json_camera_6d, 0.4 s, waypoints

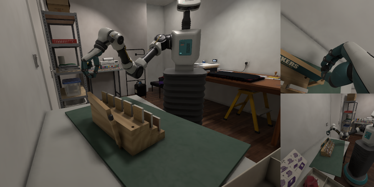R -248 -93 750, 4 96 27, -85 17 -50, 7, tips 14 37 124, 25 58 125, 7 59 125, -10 43 56, -22 42 51. Base. Camera 387, -4 -96 -29
{"arm": {"position": [-0.248, -0.093, 0.750], "rotation": [0.528, 0.207, -0.824, -0.849, 0.171, -0.501], "gripper": 0.007, "thumb": [0.014, 0.037, 0.124], "index": [0.025, 0.058, 0.125], "middle": [0.007, 0.059, 0.125], "ring": [-0.010, 0.043, 0.056], "little": [-0.022, 0.042, 0.051]}, "base": [0.000, 0.000, 0.000]}

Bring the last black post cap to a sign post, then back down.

{"arm": {"position": [-0.248, -0.092, 0.750], "rotation": [0.530, 0.203, -0.823, -0.847, 0.173, -0.503], "gripper": 0.000, "thumb": [0.016, 0.060, 0.114], "index": [0.021, 0.045, 0.120], "middle": [0.006, 0.048, 0.119], "ring": [-0.010, 0.041, 0.057], "little": [-0.021, 0.041, 0.051]}, "base": [0.000, 0.000, -0.001]}
